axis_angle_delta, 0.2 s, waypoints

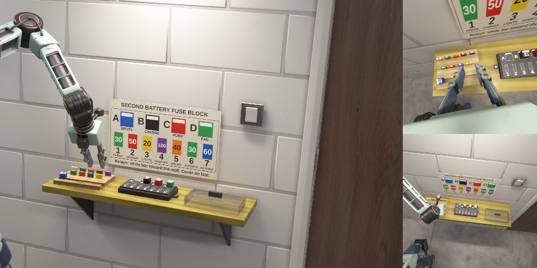R 317 -377 829, 59 -5 -81, -8 -100 0, 32. Base. Camera -1355 -839 1355, 97 6 -23, 8 -100 6

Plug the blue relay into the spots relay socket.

position: 0.1 9.5 -0.3; rotation: 0.02 -0.70 0.71 6.6
base: 0.0 0.0 0.0
